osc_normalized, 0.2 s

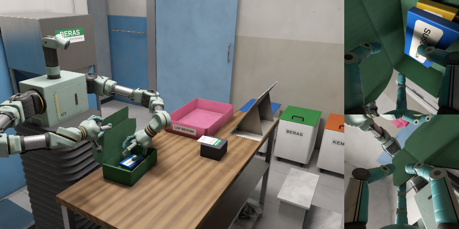R 403 -80 1116, -6 98 -19, -97 -11 -23, 26, tips 0 -21 145, 17 7 145, -20 12 146. L 443 17 936, -58 -39 -71, 59 39 -70, 74, tips 0 40 145, 41 -24 147, -41 -24 147. Base. Camera 1236 -998 1664, -44 81 -38, 88 48 1

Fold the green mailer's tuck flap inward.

[0.028, 0.000, -0.017, -0.009, 0.232, -0.038, 0.53, 0.000, -0.018, 0.010, 0.033, 0.025, 0.013, -0.023, 0.012, 0.014, 0.000, -0.002, 0.000, 0.000, 0.000, 0.000, -0.23, 0.000, 0.022, 0.001, 0.000, 0.000, 0.000, 0.000, 0.000, 0.000, 0.000, 0.000, 0.000]
